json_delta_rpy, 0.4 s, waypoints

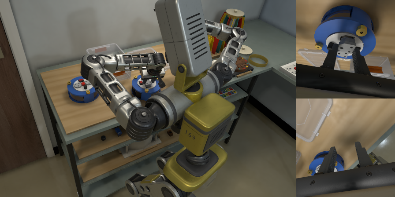R 370 -310 985, 0 0 -100, -80 -60 0, 42. L 352 -105 924, 42 -21 -88, 44 90 0, 33. Base. Camera -357 618 1705, 52 -54 -66, -67 -74 7

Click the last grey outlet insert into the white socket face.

{"right": {"position": {"x": -0.1, "y": -0.1, "z": -0.1}}, "left": {"position": {"x": 0.0, "y": -0.3, "z": -3.9}, "rotation": {"roll": 0.2, "pitch": 0.0, "yaw": 0.3}, "grip": 0.21}}
